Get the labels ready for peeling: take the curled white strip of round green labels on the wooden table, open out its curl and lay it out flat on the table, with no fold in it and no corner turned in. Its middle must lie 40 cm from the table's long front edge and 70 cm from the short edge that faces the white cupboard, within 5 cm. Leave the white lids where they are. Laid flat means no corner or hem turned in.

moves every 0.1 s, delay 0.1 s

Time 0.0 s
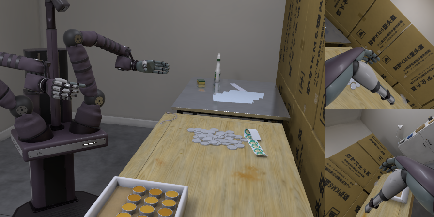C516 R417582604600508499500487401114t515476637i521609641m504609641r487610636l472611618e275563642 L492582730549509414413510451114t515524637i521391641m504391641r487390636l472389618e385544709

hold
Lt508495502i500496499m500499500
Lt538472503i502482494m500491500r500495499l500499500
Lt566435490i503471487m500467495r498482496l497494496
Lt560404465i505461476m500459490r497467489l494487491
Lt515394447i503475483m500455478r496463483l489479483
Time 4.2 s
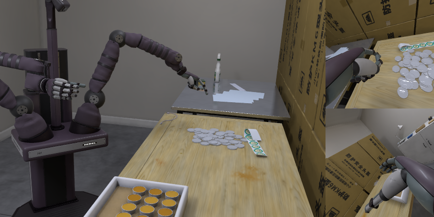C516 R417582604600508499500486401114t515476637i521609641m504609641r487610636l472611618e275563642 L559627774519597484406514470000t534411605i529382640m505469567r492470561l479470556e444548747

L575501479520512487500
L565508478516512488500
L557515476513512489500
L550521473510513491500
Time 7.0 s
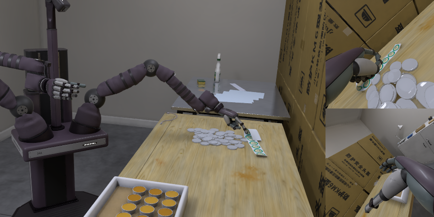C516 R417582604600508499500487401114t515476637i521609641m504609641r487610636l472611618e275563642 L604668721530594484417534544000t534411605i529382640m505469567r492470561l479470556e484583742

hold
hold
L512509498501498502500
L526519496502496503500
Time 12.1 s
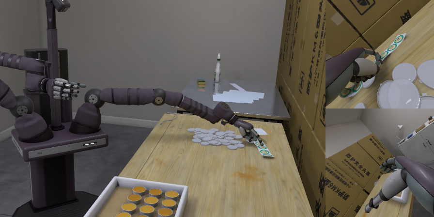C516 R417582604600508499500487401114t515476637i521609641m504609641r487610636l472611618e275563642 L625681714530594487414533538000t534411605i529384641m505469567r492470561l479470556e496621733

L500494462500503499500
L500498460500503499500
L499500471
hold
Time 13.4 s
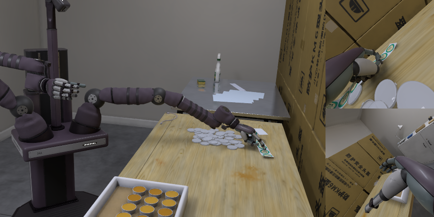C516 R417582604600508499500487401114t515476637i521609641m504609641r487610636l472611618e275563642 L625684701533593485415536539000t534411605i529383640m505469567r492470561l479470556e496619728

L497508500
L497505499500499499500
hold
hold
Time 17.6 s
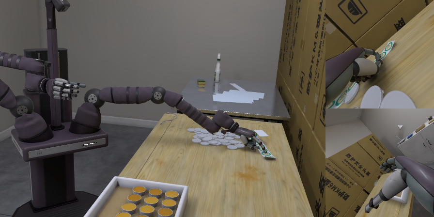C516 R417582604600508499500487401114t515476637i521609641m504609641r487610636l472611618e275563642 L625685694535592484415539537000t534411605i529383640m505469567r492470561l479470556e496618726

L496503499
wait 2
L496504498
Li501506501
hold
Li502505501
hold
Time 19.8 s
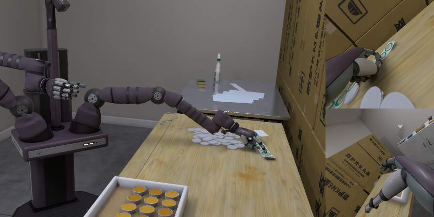C516 R417582604600508499500487401114t515476637i521609641m504609641r487610636l472611618e275563642 L625685693536592484415539537000t534411605i530383640m505469567r492470561l479470556e496619726

L496503498i502502501
hold
hold
hold
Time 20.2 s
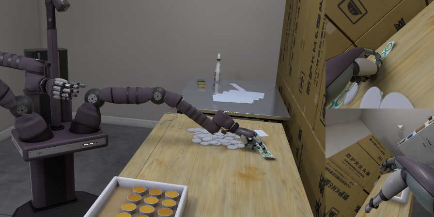C516 R417582604600508499500487401114t515476637i521609641m504609641r487610636l472611618e275563642 L625685693535592484415539537000t534411605i530383640m505469567r492470561l479470556e496619726

L497503494
L497503489
L498503486
L498503485
L499502486
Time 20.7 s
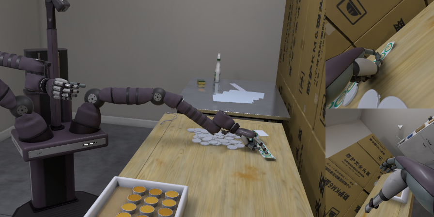C516 R417582604600508499500487401114t515476637i521609641m504609641r487610636l472611618e275563642 L625686690535592484415539537000t534411605i531381640m505469567r492470561l479470556e496621723

L498502486i500504501
L498502486i499505501
L498502486
L498502490i499505502
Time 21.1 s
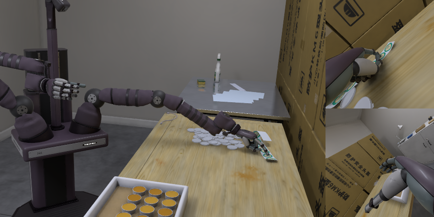C516 R417582604600508499500487401114t515476637i521609641m504609641r487610636l472611618e275563642 L626686686535592484415539537000t534411605i531381639m505469567r492470561l479470556e496623721

hold
hold
hold
hold
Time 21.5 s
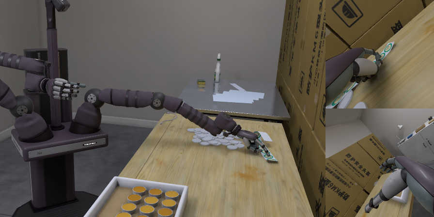C516 R417582604600508499500487401114t515476637i521609641m504609641r487610636l472611618e275563642 L626686684535592484416539537000t534411605i529382640m505469567r492470561l479470556e496625719

Li500505502
hold
hold
hold
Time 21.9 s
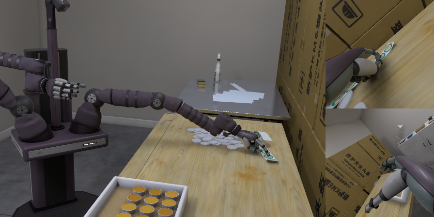C516 R417582604600508499500487401114t515476637i521609641m504609641r487610636l472611618e275563642 L626686684535592484416539537000t534411605i529382640m505469567r492470561l479470556e496625719

hold
L496503504
L495503508
L494503512
L493502514
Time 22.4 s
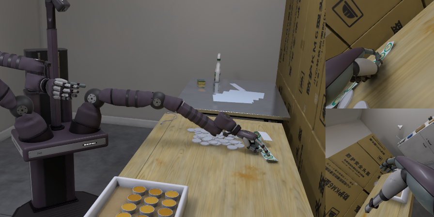C516 R417582604600508499500487401114t515476637i521609641m504609641r487610636l472611618e275563642 L626686686535592484416539537000t534411605i531381640m505469567r492470561l479470556e496623721

L493502515
L493502514i499507503
L494502514e500491512
L494502514i498508503
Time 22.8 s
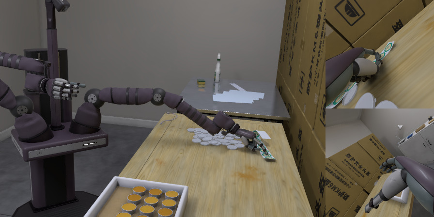C516 R417582604600508499500487401114t515476637i521609641m504609641r487610636l472611618e275563642 L625686689535592484416539538000t534411605i531381640m505469567r492470561l479470556e496620723

hold
hold
L496503503i498507502
Li498508502
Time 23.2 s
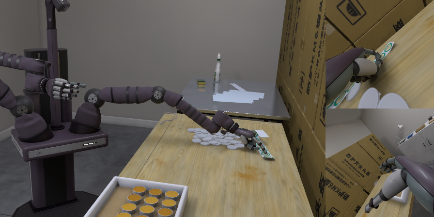C516 R417582604600508499500487401114t515476637i521609641m504609641r487610636l472611618e275563642 L624686692535592484416539538000t534411605i530382640m505469567r492470561l479470556e496618727

hold
Li498508503
L497501501
L498497500
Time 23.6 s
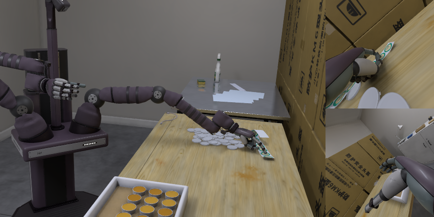C516 R417582604600508499500487401114t515476637i521609641m504609641r487610636l472611618e275563642 L624685692535592484416539537000t534411605i530382640m505469567r492470561l479470556e496618727

L498492500
L498486500
L497483508501498502500i499504501
L495483524501496504500i500498499
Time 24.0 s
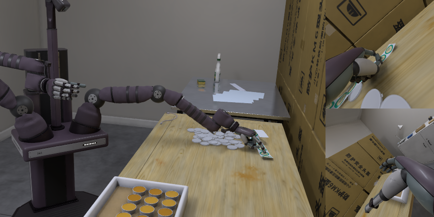C516 R417582604600508499500487401114t515476637i521609641m504609641r487610636l472611618e275563642 L624683692534593485415538537000t534411605i528389643m505469567r492470561l479470556e496616726

L493486537502493506500i501494498
L492489543502493506500i501494498
L493493539502493506500i501496499
L494499532502494505500
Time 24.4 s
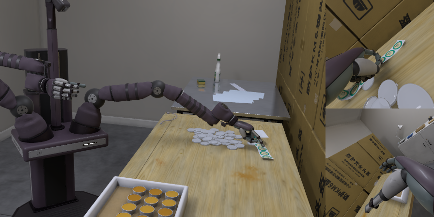C516 R417582604600508499500487401114t515476637i521609641m504609641r487610636l472611618e275563642 L622679705529595489410531531000t534411605i529383640m505469567r492470561l479470556e494609727

L496504523
L497509514501497502500
L497512509
L498512504
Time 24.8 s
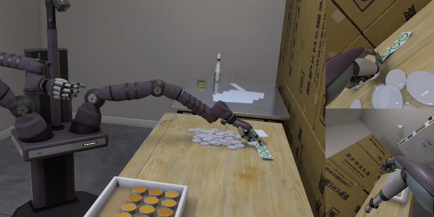C516 R417582604600508499500487401114t515476637i521609641m504609641r487610636l472611618e275563642 L621682712527596492408528528000t534411605i529382640m505469567r492470561l479470556e494609728

L498509502
hold
hold
Li500502500
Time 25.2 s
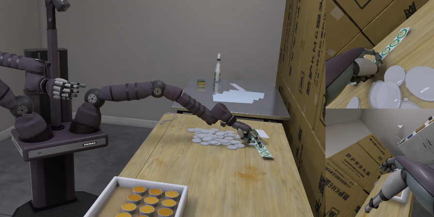C516 R417582604600508499500487401114t515476637i521609641m504609641r487610636l472611618e275563642 L621684712527596492408528528000t534411605i530380640m505469567r492470561l479470556e495610729

Li500503501
hold
Li500504501
hold
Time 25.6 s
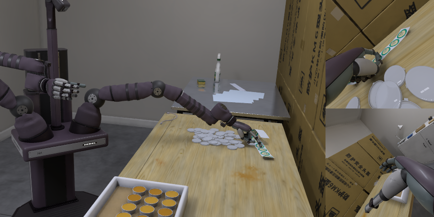C516 R417582604600508499500487401114t515476637i521609641m504609641r487610636l472611618e275563642 L622684712527596492408528528000t534411605i530381639m505469567r492470561l479470556e495610729

Li499504501
Li499505502
hold
Li499506503
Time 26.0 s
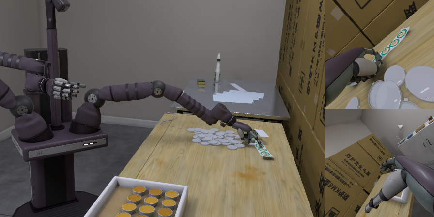C516 R417582604600508499500487401114t515476637i521609641m504609641r487610636l472611618e275563642 L622684712527596492408528528000t534411605i530381639m505469567r492470561l479470556e495610729

hold
hold
Li499506502
hold
Li499506502
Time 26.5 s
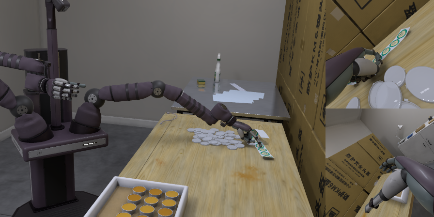C516 R417582604600508499500487401114t515476637i521609641m504609641r487610636l472611618e275563642 L622684712527596492408529528000t534411605i529382640m505469567r492470561l479470556e495610729

hold
Li499506502
Li499507502
hold
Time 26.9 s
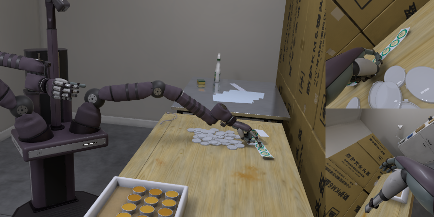C516 R417582604600508499500487401114t515476637i521609641m504609641r487610636l472611618e275563642 L622684712527596492408529528000t534411605i529382640m505469567r492470561l479470556e495610729

hold
Li500506502
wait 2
L501503502502503499500
L506504505504506496500
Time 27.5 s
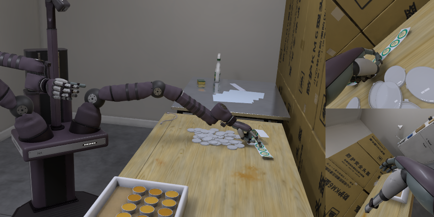C516 R417582604600508499500487401114t515476637i521609641m504609641r487610636l472611618e275563642 L622684712528596492408529528000t534411605i530383640m505469567r492470561l479470556e495611729

L509505507506508494500
L511506508506509493500i499504502
L511507508506510493500
L511507507506509493500i499503502
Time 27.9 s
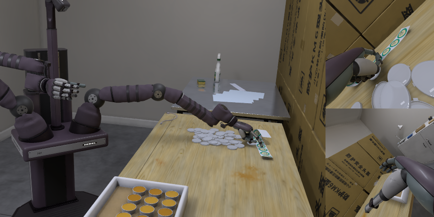C516 R417582604600508499500487401114t515476637i521609641m504609641r487610636l472611618e275563642 L626684714534594494414534538000t534411605i530384641m505469567r492470561l479470556e496619731

L507506505504507495500
Li499504501
Li499504501
Li499503501
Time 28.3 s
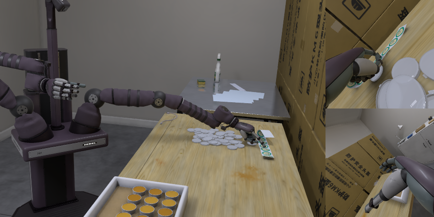C516 R417582604600508499500487401114t515476637i521609641m504609641r487610636l472611618e275563642 L629685716540592494419538545000t534411605i529383641m505469567r492470561l479470556e496627733

Li500504501
hold
hold
hold
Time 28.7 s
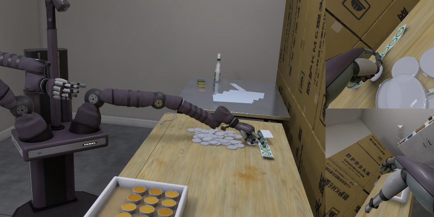C516 R417582604600508499500487401114t515476637i521609641m504609641r487610636l472611618e275563642 L629685716540591494419538545000t534411605i529382640m505469567r492470561l479470556e496627733

hold
Li500505502
hold
Li500506502
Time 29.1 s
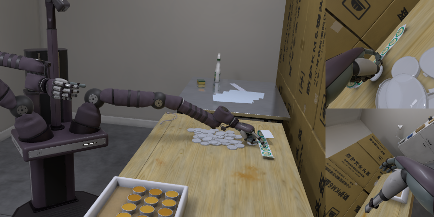C516 R417582604600508499500487401114t515476637i521609641m504609641r487610636l472611618e275563642 L629685716540591494419538545000t534411605i529382640m505469567r492470561l479470556e496627733

hold
L496502503501502501500
L493502508501507501500
L490502512502511501500
L489501515502513500500e497523517
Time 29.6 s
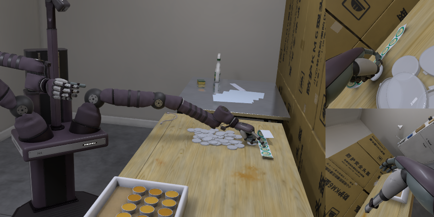C516 R417582604600508499500487401114t515476637i521609641m504609641r487610636l472611618e275563642 L629685717540591493421538548000t534411605i529382640m505469567r492470561l479470556e496629735

L488502514503512500500i500506503e498520517
L488502513502511500500e497508513
L488501512502509500500i500507503e500492509
L488502512502508500500i500506502e499481507
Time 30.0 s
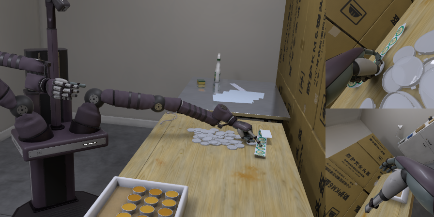C516 R417582604600508499500486401114t515476637i521609641m504609641r487610636l472611618e275563642 L626685721540591489429538559000t534411605i529381640m505469567r492470561l479470556e495633739

L489501509502506500500e501479505
Re500502500 Li500508502e500486503
Li500507502
L496502500501501501500i500507502
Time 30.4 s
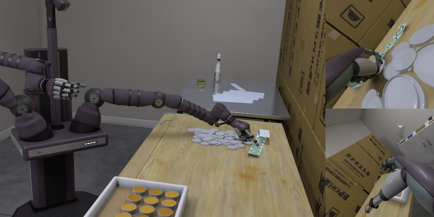C516 R417582604600508499500486401114t515476637i521609641m504609641r487610636l472611618e275563641 L624685724540591488433538564000t534411605i529382640m505469567r492470561l479470556e495628741

hold
hold
Li501507502
hold
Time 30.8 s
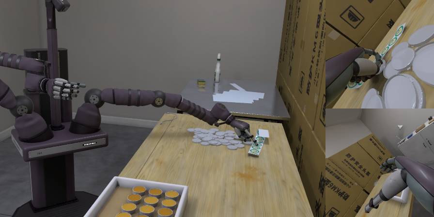C516 R417582604600508499500487401114t515476637i521609641m504609641r487610636l472611618e275563642 L624685724540591488433538564000t534411605i529383640m505469567r492470561l479470556e495627741

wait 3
R498498499
R498496496498501500500
R498492492495503500500e503495505 Li501506503
R497487488492505499500e506491508
R497481483489506499500e508488511
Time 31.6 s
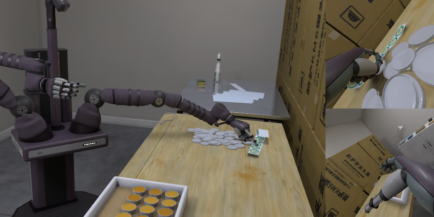C516 R417581602600508497498483401114t515476637i521609641m504609641r487610636l472611618e276562643 L624685724540591488433538564000t534411605i529383641m505469567r492470561l479470556e495627741

R497475479486507499500e510486514 L498503500i501505502
R498470477483508499500e514484516
R498465476479509499500e517482517 Li501506501
R500461477476510499500e522480517
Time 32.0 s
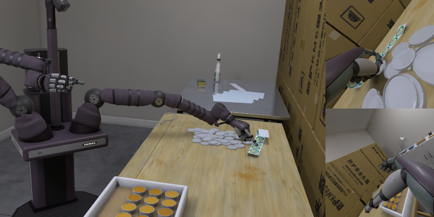C516 R416573595599507487490467406114t515476637i521609641m504609641r487610636l472611618e280557648 L624685724540591487433538564000t534411605i530383641m505469567r492470561l479470556e495628741

R503457479474509499500e526478518 Li500504501
R507455483472508500500e531477517 Li500505501
R513454487471506500500e536477515
R520456492469504500500e541478512
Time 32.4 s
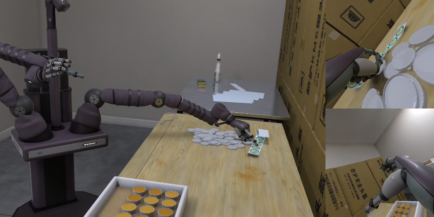C516 R417560588597502477482444419114t515476637i521609641m504609641r487610636l472611618e286551652 L624685724540591487433538564000t534411605i530383640m505469567r492470561l479470556e495628741

R527460498468501500500e546481508
R534467505468497501500e550483504 Li500506502
R540476510468494502500
R546488514469490503500 Li500506503
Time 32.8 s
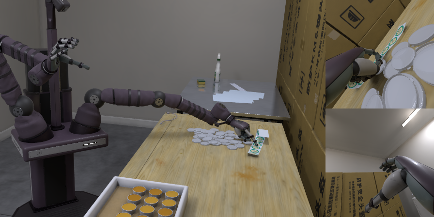C516 R425546586597496475483418445114t515476637i521609641m504609641r487610636l472611618e301545655 L624685724540591488433538564000t534411605i530383640m505469567r492470561l479470556e495628741

R548499516471487504500e556495486
R547509513473484505500e554500479
R540514504475483505500e550506472
R531517493477483505500e545511468
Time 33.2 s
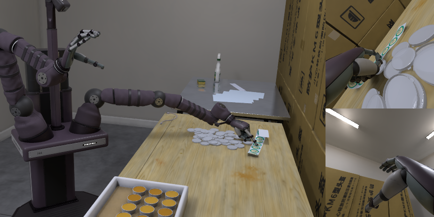C516 R444544591600496493495402479114t515476637i521609641m504609641r487610636l472611618e323543649 L624685724540591487433538564000t534411605i530383641m505469567r492470561l479470556e495628741

R520520482478484506500e539515465 Li499505501
R511524473479485507500e533518462
R503532468480486510500e528521460 Li499504501
R497541465482486513500e523524459 Li500504502
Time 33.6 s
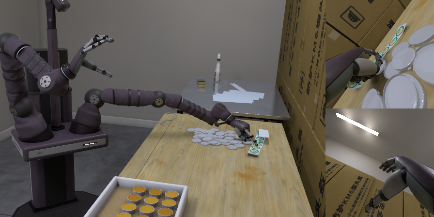C516 R451550588600503509503400501114t515476637i521609641m504609641r487610636l472611618e332546640 L624685724540591487433538564000t534411605i529383640m505469567r492470561l479470556e495628741

R491550464484486515500e519527459
R485557464486487518500e515529459
R480564464488487519500e510531460
R474567465490488521500e506532462
